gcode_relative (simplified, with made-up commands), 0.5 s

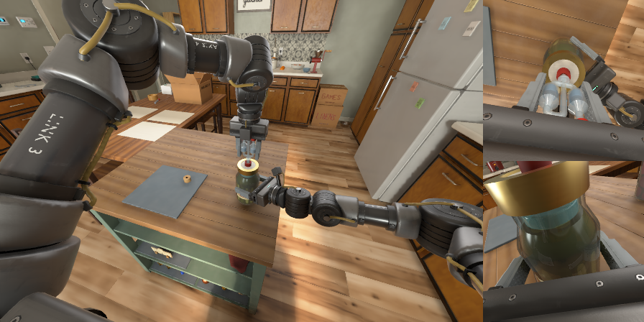R 577 115 81, 44 86 -25, 89 -46 0, 91. L 577 112 219, 0 0 -100, -6 -100 0, 51. Base. Camera 135 22 530, 77 20 -60, 25 -97 0

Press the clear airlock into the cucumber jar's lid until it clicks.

T1 G91 G1 X0.0 Y0.0 Z0.0 A0.0 B0.0 C0.0 S81.0
T2 G91 G1 X0.0 Y-0.1 Z-20.9 A0.0 B-0.2 C0.0 S41.4
